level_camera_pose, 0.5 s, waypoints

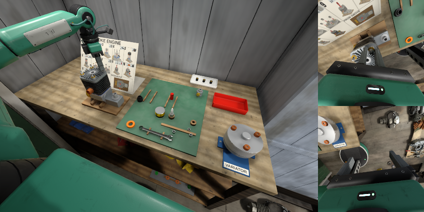R 520 293 82, 0 100 0, 93 0 -37, 110. L -288 327 579, 1 100 0, 53 -1 -85, 22. Base. Head 22 46. Camera 546, 0 73 69, 100 0 0
R630573270500600500593500463110 L428582395501600500553499415022 B500500500 E500500

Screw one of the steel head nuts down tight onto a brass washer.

L428582395500600499600500508022
